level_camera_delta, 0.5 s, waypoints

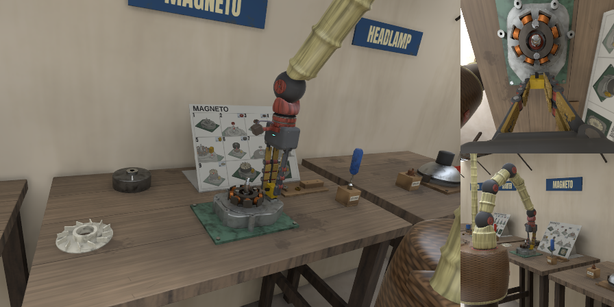R 155 316 741, -1 100 0, -45 -1 89, 31. Base. Camera 405, 3 30 95, 100 -10 0

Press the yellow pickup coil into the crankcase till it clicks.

R499507500500500500489 B500500500
